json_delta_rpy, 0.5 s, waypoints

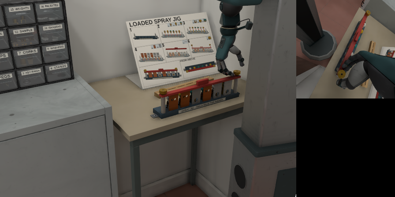R 365 -77 123, 0 -60 -80, -1 80 -60, 38, tips 15 20 125, 24 73 125, 6 73 125. Base. Camera -722 516 551, 89 -20 -42, -23 -97 -2

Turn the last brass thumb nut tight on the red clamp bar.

{"arm": {"position": {"x": -3.3, "y": -5.4, "z": 0.0}, "rotation": {"roll": -0.1, "pitch": -0.4, "yaw": 59.9}, "grip": 0.39, "thumb": {"thumb_x": 0.3, "thumb_y": -1.0, "thumb_z": 0.0}, "index": {"index_x": -0.6, "index_y": -0.7, "index_z": 0.0}, "middle": {"middle_x": 0.3, "middle_y": -0.1, "middle_z": 0.6}}}
